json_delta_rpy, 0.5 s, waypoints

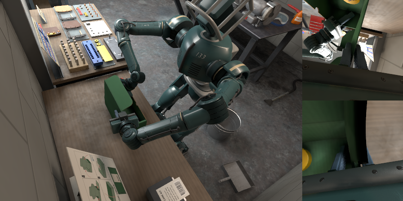R 501 -108 809, 62 -19 -76, 0 -97 24, 30. L 542 76 936, -12 -90 -42, 99 -12 -2, 9. Base. Camera 741 542 1647, -40 -50 -77, -86 49 13

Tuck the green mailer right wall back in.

{"right": {"position": {"x": -8.7, "y": 2.1, "z": 16.2}, "rotation": {"roll": 10.0, "pitch": -0.7, "yaw": -1.0}}, "left": {"position": {"x": 0.1, "y": -1.8, "z": -0.1}, "rotation": {"roll": 0.1, "pitch": 0.4, "yaw": -0.4}, "grip": 0.07}, "base": {"forward": 0.2, "left": -0.2, "turn_left": 0.0}}
